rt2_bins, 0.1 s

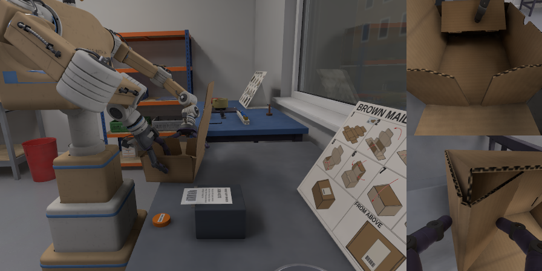R 322 -116 65, 44 29 -85, 5 94 34, 57, tips 0 -37 146, 0 37 147. L 358 84 47, -10 -88 -47, -99 12 0, 126, tips 0 101 127, 0 -100 130. Base. Camera 465 -898 364, -2 97 -26, 100 1 -3

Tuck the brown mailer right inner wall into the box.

0 128 128 128 128 128 128 142 128 128 128 128 128 128 128 126 128 128 128 128 0 128 128 128 128 128 128 128 128 128
